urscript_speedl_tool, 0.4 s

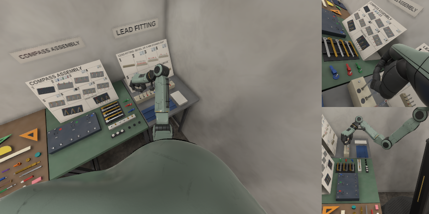R -169 622 559, -23 97 4, -92 -24 31, 0, tips 22 50 127, 26 62 129, 8 54 76, -13 52 68. Base. Head 14 56. Camera 1532, 0 83 56, 100 0 0

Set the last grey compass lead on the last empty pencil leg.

speedl(in_tool([-0.001, -0.004, 0.010, 0.00, 0.00, 0.00]), a=5)
rq_move(255)
set_thumb([0.000, 0.000, 0.000])
set_index([0.000, 0.000, 0.000])
set_middle([0.000, 0.000, 0.000])
set_ring([0.000, 0.000, 0.000])
set_base([0.000, 0.000, 0.000])
set_head([0.00, 0.00])
